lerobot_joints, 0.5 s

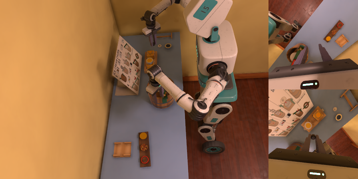R joints 113 51 -101 104 -75 93 106, 446 -246 278, 0 0 -100, -81 -59 0, 21. L joints 124 61 -102 108 -69 102 9, 399 301 335, 0 0 -100, 63 78 -1, 50. Torso joints 391. Base. Camera 291 1143 1590, 17 -58 -79, -98 -6 -16
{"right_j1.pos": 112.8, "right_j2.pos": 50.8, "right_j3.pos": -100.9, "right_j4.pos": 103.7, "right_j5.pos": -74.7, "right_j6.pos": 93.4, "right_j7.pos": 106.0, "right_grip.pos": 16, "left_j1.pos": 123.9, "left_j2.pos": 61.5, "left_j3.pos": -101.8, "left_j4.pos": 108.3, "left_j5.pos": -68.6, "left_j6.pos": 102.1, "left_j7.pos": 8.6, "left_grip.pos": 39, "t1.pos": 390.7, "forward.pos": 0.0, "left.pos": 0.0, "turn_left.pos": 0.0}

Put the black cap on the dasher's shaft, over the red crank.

{"right_j1.pos": 115.5, "right_j2.pos": 29.4, "right_j3.pos": -96.7, "right_j4.pos": 99.6, "right_j5.pos": -67.2, "right_j6.pos": 91.9, "right_j7.pos": 119.2, "right_grip.pos": 0, "left_j1.pos": 123.9, "left_j2.pos": 61.5, "left_j3.pos": -101.8, "left_j4.pos": 108.4, "left_j5.pos": -68.7, "left_j6.pos": 102.0, "left_j7.pos": 8.6, "left_grip.pos": 39, "t1.pos": 391.3, "forward.pos": 0.0, "left.pos": 0.0, "turn_left.pos": 0.0}
